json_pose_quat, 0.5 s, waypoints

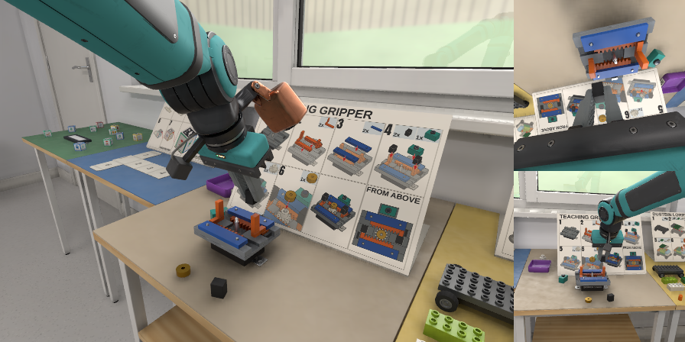R 537 -72 138, 42 -20 -88, 43 90 0, 16. Camera 78 -177 351, 92 19 -35, 20 -98 -1
{"arm": {"position": [0.537, -0.072, 0.138], "rotation": [0.236, 0.211, 0.947, -0.054], "gripper": 0.016}}

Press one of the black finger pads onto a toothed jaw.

{"arm": {"position": [0.531, -0.077, 0.122], "rotation": [0.233, 0.233, 0.942, -0.057], "gripper": 0.000}}
